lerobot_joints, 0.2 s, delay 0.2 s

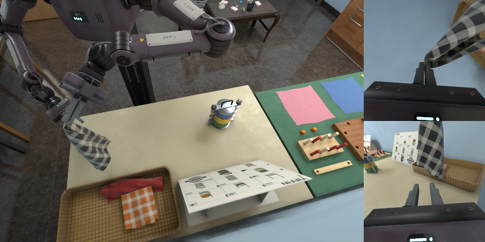R joints -8 54 -34 109 -15 18 29, 420 -87 178, 48 84 -24, 87 -49 0, 24. L joints 72 58 -82 134 -21 -58 -24, 529 64 421, 89 -30 -34, -9 62 -78, 2. Torso joints 845. Base. Camera 746 410 844, -50 -5 -86, -11 99 1
{"right_j1.pos": -8.2, "right_j2.pos": 54.0, "right_j3.pos": -33.6, "right_j4.pos": 108.7, "right_j5.pos": -15.1, "right_j6.pos": 17.6, "right_j7.pos": 29.4, "right_grip.pos": 22, "left_j1.pos": 72.5, "left_j2.pos": 57.7, "left_j3.pos": -82.1, "left_j4.pos": 134.4, "left_j5.pos": -20.7, "left_j6.pos": -57.9, "left_j7.pos": -23.9, "left_grip.pos": 2, "t1.pos": 845.3, "forward.pos": 0.0, "left.pos": 0.0, "turn_left.pos": 0.0}

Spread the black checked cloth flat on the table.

{"right_j1.pos": -8.2, "right_j2.pos": 54.0, "right_j3.pos": -33.6, "right_j4.pos": 108.7, "right_j5.pos": -15.1, "right_j6.pos": 17.6, "right_j7.pos": 29.4, "right_grip.pos": 22, "left_j1.pos": 79.8, "left_j2.pos": 57.7, "left_j3.pos": -89.5, "left_j4.pos": 134.3, "left_j5.pos": -20.2, "left_j6.pos": -57.2, "left_j7.pos": -20.4, "left_grip.pos": 0, "t1.pos": 845.7, "forward.pos": 0.0, "left.pos": 0.0, "turn_left.pos": 0.0}
